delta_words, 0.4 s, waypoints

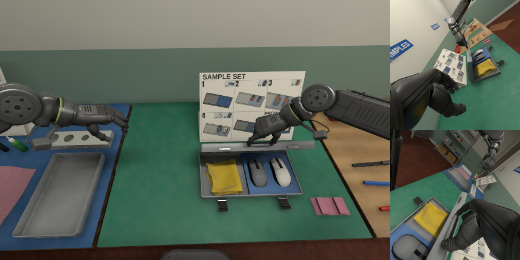R 205 472 312, 0 100 1, -100 0 -3, 37, tips 13 5 105, 13 73 106, 5 38 53, -8 34 48, -18 34 43. L -213 390 287, 14 99 7, -88 15 -45, 33, tips 13 -17 105, 17 -62 105, 3 -62 106, -11 -61 102, -23 -64 91. Base. Head 0 52. Camera 683, 0 79 61, 100 0 0

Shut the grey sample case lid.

R right 3 down 64 near 75 tipnear 1 ccw 1 close 15t500513499i501488500m500500501r500500500l500500500 L right 0 open 1t500500500i500499500l500500500 B501500500 E499500
